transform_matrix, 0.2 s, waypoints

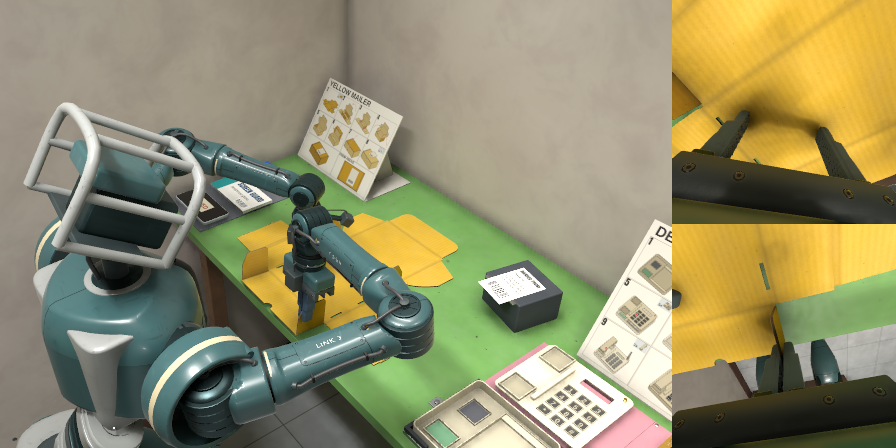R 364 -34 874, -11 0 -99, -5 -100 0, 2. L 487 110 835, 0 0 -100, -75 -67 0, 84. Base. Camera -250 -874 1816, 52 63 -57, 77 -64 0
right matrix: 0.992 -0.053 -0.113 0.364 -0.053 -0.999 0.003 -0.034 -0.113 0.003 -0.994 0.874; gripper: 0.002
left matrix: 0.667 -0.745 0.002 0.487 -0.745 -0.667 0.001 0.110 0.001 -0.002 -1.000 0.835; gripper: 0.084
base: 0.000 0.000 0.000

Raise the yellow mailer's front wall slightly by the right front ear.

right matrix: 0.959 -0.052 -0.277 0.375 -0.052 -0.999 0.006 -0.034 -0.277 0.009 -0.961 0.880; gripper: 0.004
left matrix: 0.667 -0.745 0.006 0.487 -0.745 -0.667 0.013 0.110 -0.006 -0.013 -1.000 0.818
